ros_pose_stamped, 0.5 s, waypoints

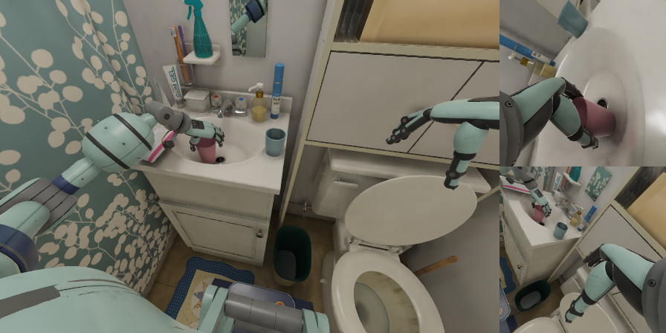R 429 -233 1019, 0 -1 -100, 87 50 -1, 96, tips 15 -12 123, 21 106 124, 4 106 125, -13 107 122. L 611 287 796, 29 17 -94, -50 86 0, 85, tips 15 3 124, 21 -97 126, 4 -97 125, -12 -96 121. Camera 125 17 1263, 66 15 -74, 21 -98 0
right_pose: {position: {x: 0.4286, y: -0.2335, z: 1.0195}, orientation: {x: 0.502, y: 0.865, z: -0.005, w: 0.002}}
right_gripper: {position: 0.0960}
right_thumb: {thumb_x: 0.0149, thumb_y: -0.0120, thumb_z: 0.1231}
right_index: {index_x: 0.0211, index_y: 0.1057, index_z: 0.1242}
right_middle: {middle_x: 0.0040, middle_y: 0.1063, middle_z: 0.1253}
right_ring: {ring_x: -0.0125, ring_y: 0.1067, ring_z: 0.1216}
left_pose: {position: {x: 0.6115, y: 0.2870, z: 0.7962}, orientation: {x: -0.256, y: 0.952, z: 0.045, w: 0.164}}
left_gripper: {position: 0.0851}
left_thumb: {thumb_x: 0.0152, thumb_y: 0.0029, thumb_z: 0.1244}
left_index: {index_x: 0.0209, index_y: -0.0974, index_z: 0.1257}
left_middle: {middle_x: 0.0044, middle_y: -0.0970, middle_z: 0.1255}
left_ring: {ring_x: -0.0122, ring_y: -0.0957, ring_z: 0.1212}

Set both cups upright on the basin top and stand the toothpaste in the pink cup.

left_pose: {position: {x: 0.6115, y: 0.2870, z: 0.7963}, orientation: {x: -0.256, y: 0.952, z: 0.045, w: 0.164}}
left_gripper: {position: 0.0677}
left_thumb: {thumb_x: 0.0153, thumb_y: -0.0069, thumb_z: 0.1244}
left_index: {index_x: 0.0208, index_y: -0.0894, index_z: 0.1257}
left_middle: {middle_x: 0.0044, middle_y: -0.0872, middle_z: 0.1255}
left_ring: {ring_x: -0.0122, ring_y: -0.0839, ring_z: 0.1212}
